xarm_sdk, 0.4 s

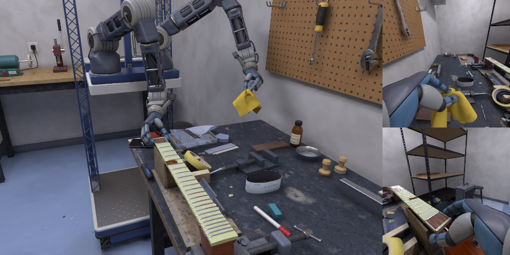R 759 -33 123, 76 21 -61, 34 -94 10, 47, tips 13 8 105, 18 70 105, 3 65 106, -10 65 102. L 677 370 239, 34 -65 -68, -91 -41 -6, 0, tips 15 -31 104, 14 -44 104, 5 -38 53, -9 -37 46. Camera 1627 -265 533, -86 35 -38, 37 93 1
right.set_servo_cartesian([759.4, -33.2, 122.6, 170.4, -51.8, 27.3])
right.set_gripper_position(495)
right.move_thumb(12.7, 8.0, 104.9)
right.move_index(17.7, 69.9, 105.4)
right.move_middle(3.5, 65.2, 105.6)
right.move_ring(-10.4, 65.2, 102.3)
left.set_servo_cartesian([677.3, 369.7, 239.2, -174.6, -47.0, -70.0])
left.set_gripper_position(0)
left.move_thumb(14.6, -30.8, 103.9)
left.move_index(14.1, -43.6, 104.2)
left.move_middle(5.4, -37.8, 52.8)
left.move_ring(-8.8, -36.5, 46.4)

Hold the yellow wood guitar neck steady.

right.set_servo_cartesian([759.3, -33.1, 122.5, 170.4, -51.8, 27.3])
right.set_gripper_position(450)
right.move_thumb(12.9, 12.8, 104.9)
right.move_index(17.7, 67.0, 105.4)
right.move_middle(3.4, 62.6, 104.8)
right.move_ring(-10.4, 61.2, 102.4)
left.set_servo_cartesian([739.0, 291.1, 242.9, -173.0, -46.7, -85.3])
left.move_thumb(13.9, -39.9, 100.9)
left.move_index(15.6, -36.4, 101.2)
left.move_middle(5.4, -37.8, 52.7)
left.move_ring(-8.8, -35.9, 46.8)
